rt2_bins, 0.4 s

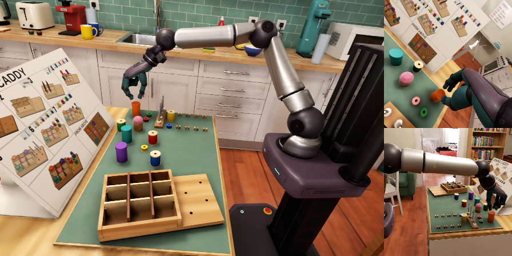R 653 -194 945, 0 0 -100, 99 13 0, 15, tips 15 32 125, 24 62 126, 7 62 126, -10 40 66, -22 39 59. Base. Camera 551 626 1310, -13 -84 -52, -99 10 10

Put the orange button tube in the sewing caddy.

0 128 129 128 128 128 128 214 128 128 128 128 128 128 128 128 128 128 128 128 128 128 128 128 128 128
